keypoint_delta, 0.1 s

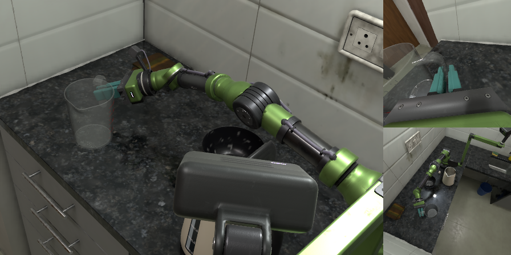R -191 755 1029, -91 39 13, 17 7 98, 12. Camera 830, 4 64 77, 100 -7 0

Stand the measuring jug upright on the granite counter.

R500501500496498477504502523
